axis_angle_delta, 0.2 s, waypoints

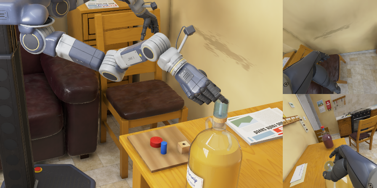R 678 -601 389, 80 9 -60, 12 -99 0, 33, tips 15 14 124, 15 80 125, 7 43 74, -10 40 65, -21 39 59. L 520 235 271, 3 -5 -100, -63 -77 2, 96, tips 15 12 123, 21 -106 124, 4 -106 125, -13 -107 122, -28 -104 102. Base. Camera 398 -1660 950, 4 88 -47, 100 -3 2

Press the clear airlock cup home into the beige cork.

right position: -0.1 1.2 0.7; gripper: 3.3; thumb: 0.0 -0.1 0.0; index: 0.0 0.1 0.0; middle: 0.0 0.1 -0.1; ring: 0.0 0.0 0.0; little: 0.0 0.0 0.0
left rotation: -0.32 -0.95 -0.02 0.1
base: 0.0 0.0 0.0
